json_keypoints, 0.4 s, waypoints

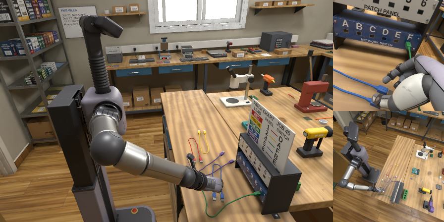R 480 -304 77, 21 53 -82, 93 -36 1, 13, tips 13 22 104, 13 57 106, 5 37 62, -8 34 55. Base. Camera 251 -867 737, 8 88 -47, 99 -11 -4
{"arm": {"points": [454.4, -367.7, 175.0, 464.5, -298.0, 76.4, 495.2, -309.9, 76.7], "thumb": [12.7, 21.5, 104.2], "index": [13.0, 57.2, 105.5], "middle": [5.4, 36.7, 62.0], "ring": [-8.4, 33.6, 55.0]}, "base": [0.0, 0.0, 0.000]}

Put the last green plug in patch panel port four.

{"arm": {"points": [451.2, -287.6, 139.3, 424.4, -221.5, 41.4, 457.5, -216.4, 41.5], "thumb": [12.6, 21.6, 104.2], "index": [13.0, 57.0, 105.5], "middle": [5.3, 36.8, 62.1], "ring": [-8.4, 33.5, 55.0]}, "base": [0.0, 0.1, 0.000]}
